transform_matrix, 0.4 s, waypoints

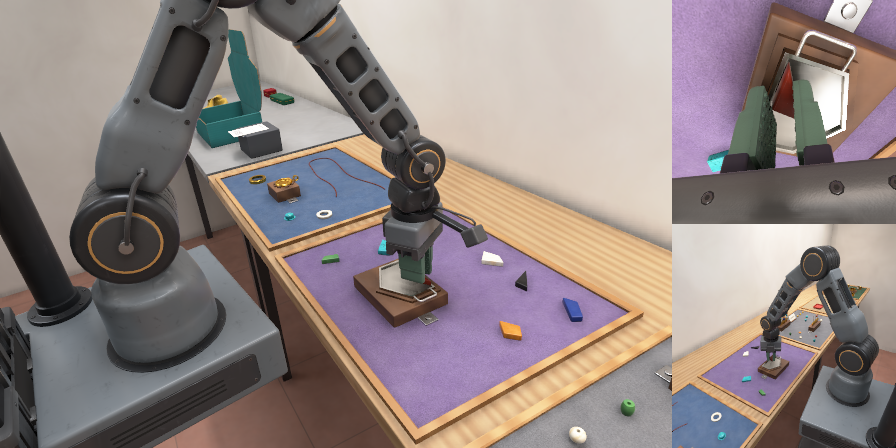R 428 -93 51, 0 0 -100, -92 -40 0, 17. Base. Camera 21 -557 477, 44 76 -47, 83 -55 -11
matrix: 0.396 -0.918 0.001 0.428 -0.918 -0.396 -0.002 -0.093 0.002 0.000 -1.000 0.051; gripper: 0.017
base: 0.000 0.000 0.000

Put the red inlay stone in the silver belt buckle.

matrix: 0.400 -0.916 0.001 0.429 -0.916 -0.400 -0.002 -0.093 0.002 0.000 -1.000 0.046; gripper: 0.027
